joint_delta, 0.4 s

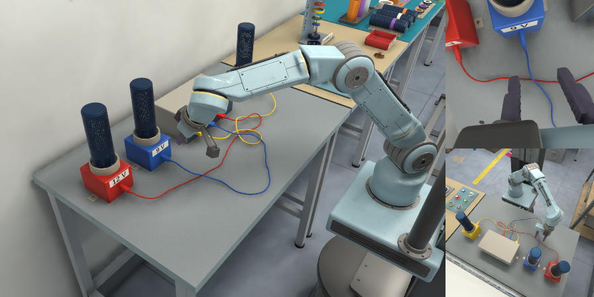R joints -52 38 -2 66 -43 69 40, 539 466 139, 49 0 -87, 0 -100 0, 45. Torso joints 319. Camera -22 1079 773, 45 -64 -63, -81 -59 3

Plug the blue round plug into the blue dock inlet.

R468454494528487535506500
